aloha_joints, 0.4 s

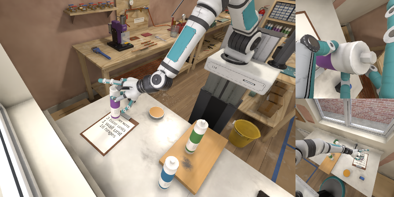R joints 11 42 105 81 -43 49, 659 -291 242, 35 -76 -55, -91 -42 0, 42, tips 0 -30 146, 95 -31 143, 17 24 146, -16 24 146, -89 -29 145. Torso joints 906. Camera 957 178 708, -56 -49 -67, -71 71 7
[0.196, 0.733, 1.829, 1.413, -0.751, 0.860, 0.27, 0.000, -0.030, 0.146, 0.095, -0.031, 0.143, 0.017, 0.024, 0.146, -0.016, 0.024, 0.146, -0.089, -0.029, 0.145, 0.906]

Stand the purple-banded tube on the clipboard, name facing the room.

[0.141, 0.950, 1.472, 1.806, -0.952, 0.686, 0.17, 0.000, -0.006, 0.133, 0.095, -0.031, 0.143, 0.012, 0.002, 0.136, -0.013, 0.006, 0.138, -0.090, -0.029, 0.145, 0.906]
